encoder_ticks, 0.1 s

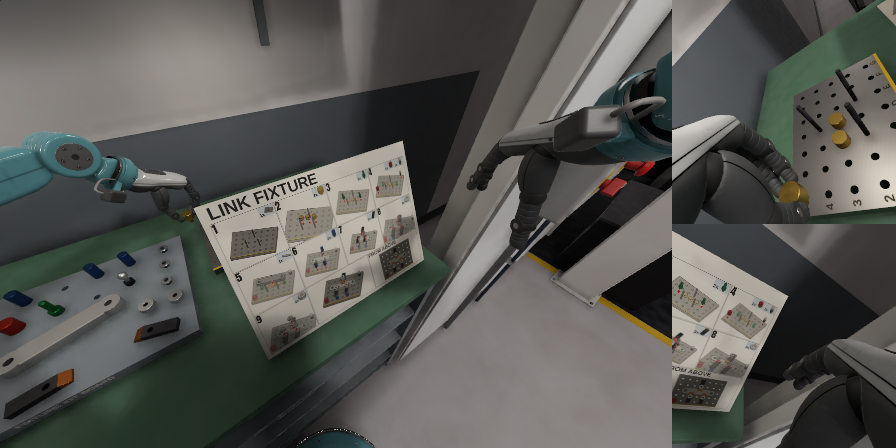R joints 115 57 -69 135 85 -100 75, 405 -208 278, 0 0 -100, 100 0 0, 96, tips 15 -12 123, 21 106 124, 4 106 125. L joints 101 69 -94 90 96 -52 -8, 566 380 112, -1 0 -100, -89 45 0, 17, tips 15 -31 124, 21 -64 125, 4 -61 125. Torso joints 275. Base. Camera 163 3 474, 72 2 -69, 3 -100 0
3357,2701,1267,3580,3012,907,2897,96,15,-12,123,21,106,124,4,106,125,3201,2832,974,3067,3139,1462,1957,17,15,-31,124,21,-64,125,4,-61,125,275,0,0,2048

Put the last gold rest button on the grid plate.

3357,2702,1267,3580,3012,907,2898,96,15,-12,123,21,106,124,4,106,125,3209,2756,966,3093,3016,1468,2168,2,16,-40,122,21,-58,123,4,-57,123,275,0,0,2048
